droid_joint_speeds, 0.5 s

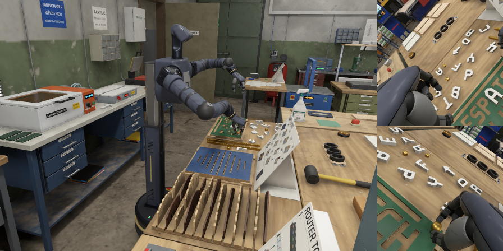R joints 63 29 -93 112 26 -65 84, 476 14 61, -2 20 -98, 97 25 3, 8, tips 15 31 124, 15 62 125, 6 45 62, -10 43 56, -22 41 51. L joints 96 87 -86 134 78 -65 34, 425 292 273, 0 0 -100, -95 30 0, 31, tips 15 -15 125, 15 -79 126, 6 -44 74, -10 -40 66, -22 -39 60. Torso joints 779. Base. Camera 620 -1650 653, -27 91 -32, 96 29 2

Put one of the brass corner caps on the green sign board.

[-0.05, 0.00, -0.02, -0.03, -0.06, 0.03, 0.01, 1.00, 0.000, 0.000, 0.000, 0.000, 0.000, 0.000, 0.000, 0.000, 0.000, 0.000, 0.000, 0.000, 0.000, 0.000, 0.000, 0.00, 0.00, 0.00, 0.00, 0.00, 0.00, 0.00, 0.68, 0.000, 0.000, 0.000, 0.000, 0.000, 0.000, 0.000, 0.000, 0.000, 0.000, 0.000, 0.000, 0.000, 0.000, 0.000, 0.000, 0.000, 0.000, 0.000]
